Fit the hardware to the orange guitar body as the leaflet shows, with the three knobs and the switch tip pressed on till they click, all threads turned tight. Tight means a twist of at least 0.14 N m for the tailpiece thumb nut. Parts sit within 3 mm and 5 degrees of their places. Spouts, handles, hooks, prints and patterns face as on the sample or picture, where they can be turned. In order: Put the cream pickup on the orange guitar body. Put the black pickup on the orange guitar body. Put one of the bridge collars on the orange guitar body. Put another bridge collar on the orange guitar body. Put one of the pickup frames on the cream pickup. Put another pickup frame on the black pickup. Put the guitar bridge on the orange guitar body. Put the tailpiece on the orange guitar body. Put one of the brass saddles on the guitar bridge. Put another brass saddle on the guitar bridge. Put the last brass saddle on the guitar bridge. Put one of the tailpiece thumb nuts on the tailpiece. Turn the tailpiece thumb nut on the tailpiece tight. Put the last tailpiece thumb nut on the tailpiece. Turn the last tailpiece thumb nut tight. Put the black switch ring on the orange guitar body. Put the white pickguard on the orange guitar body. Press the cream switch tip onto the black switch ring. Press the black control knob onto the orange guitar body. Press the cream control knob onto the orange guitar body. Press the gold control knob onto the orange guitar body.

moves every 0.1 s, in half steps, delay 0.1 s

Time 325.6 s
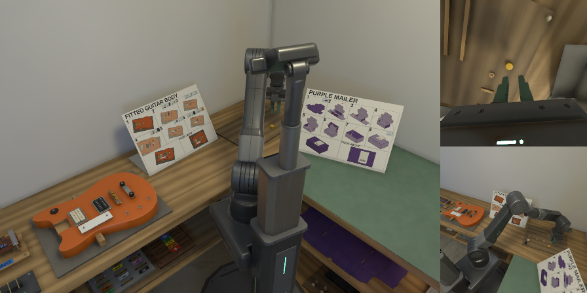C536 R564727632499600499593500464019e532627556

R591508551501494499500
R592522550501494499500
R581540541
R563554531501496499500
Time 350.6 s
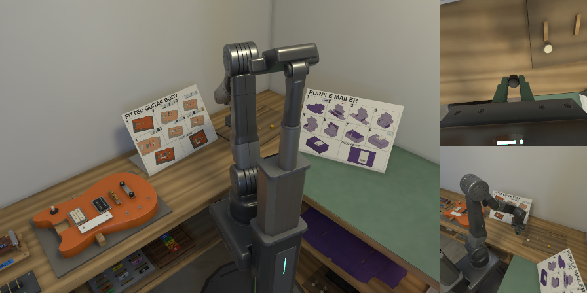C536 R510727573501600500578499562021e513604509

R422502425
R422502425
R422500428
R422500428
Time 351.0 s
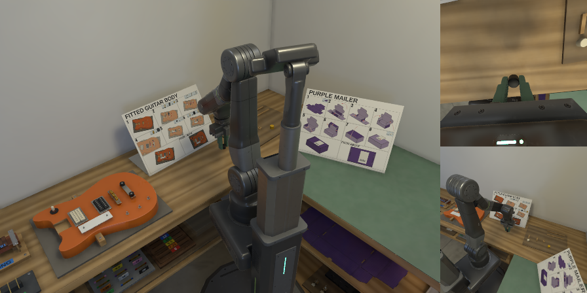C536 R493727557501600500578499562021e513602497

R421500426
R421500426
R421502426
R421500426
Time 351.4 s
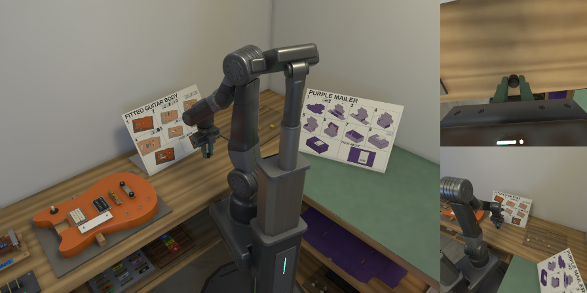C536 R476727541501600501578499562021e515602491

R421500426
R419500428
R419500428
R421502426
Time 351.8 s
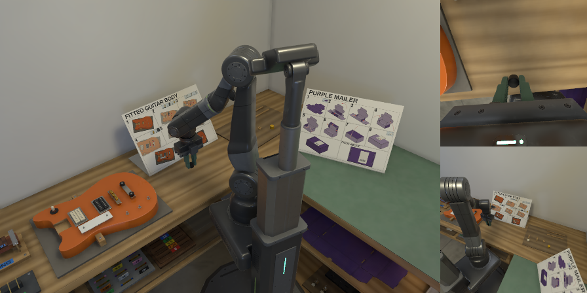C536 R459727525501600501578499562021e513602490

R421502426
R419500428
R419500428
R421500426
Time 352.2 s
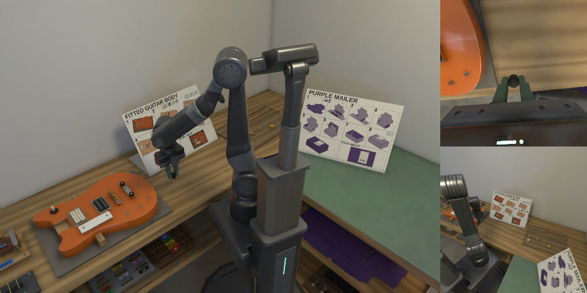C536 R442727509501600501578499562021e505602489

R421500426
R419502428
R419502428
R421500426
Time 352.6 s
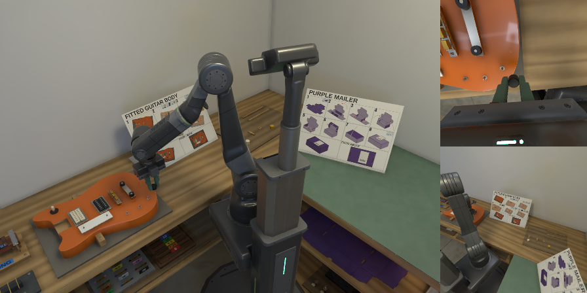C536 R424727493501600500578499562021e493605485

R422502428
R428514431
R435526438
R454530458
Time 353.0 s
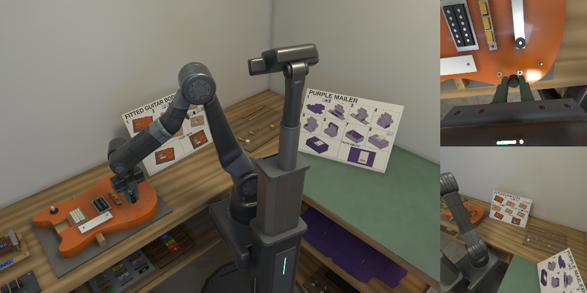C536 R408729478501600500578499562021e479609479

R476526478
R493514493
R499504499
hold
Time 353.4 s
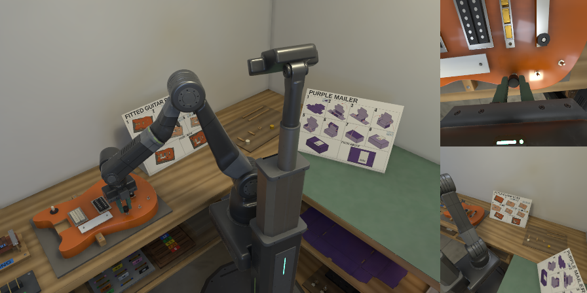C536 R403733473500600500578500562021e472613475

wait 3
R503498503
R504498504
hold
hold
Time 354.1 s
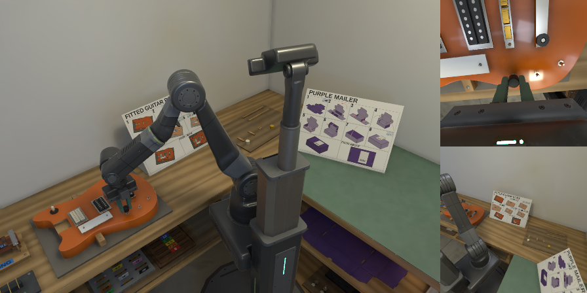C536 R403733473500600500578500562021e472613475

hold
R501502501
R503504500
R503506500
R503508500
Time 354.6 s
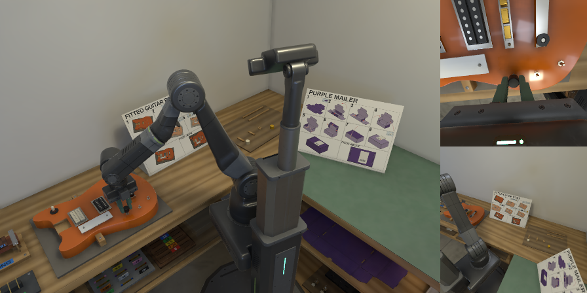C536 R403734473500600500578500562021e471613475

R501510501
R501510501
R501510501
R501510501
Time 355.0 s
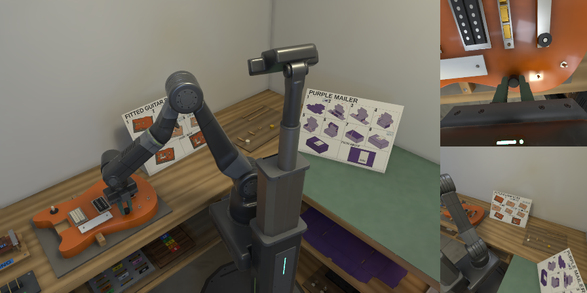C536 R403737473500600500578500562021e470614475

R501506501
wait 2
R501506501
R501512501
R501516501
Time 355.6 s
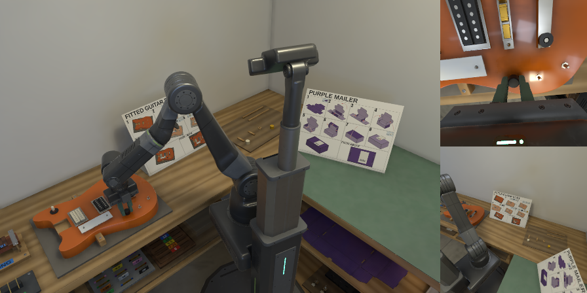C536 R403738473500600500578500562021e469614475

R501518501
R501520501
hold
R501520501
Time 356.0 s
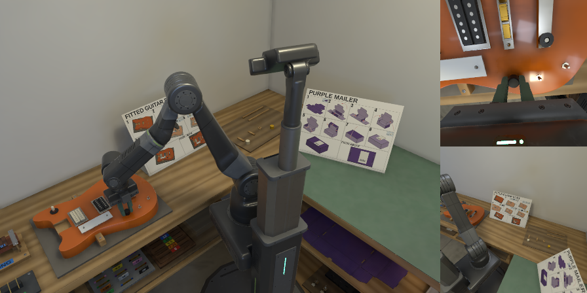C536 R403738473500600500578500562021e469614474

hold
R501520501
hold
R501518501
R501512501
R501506501
R501504501
R501502501500500500510
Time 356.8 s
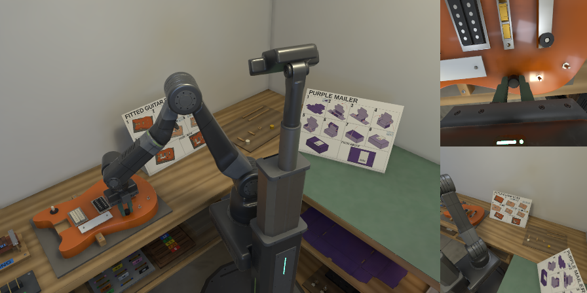C536 R403738473500600500578500562021e469615474

R501502501500500500508
hold
hold
R503496500
R503480500
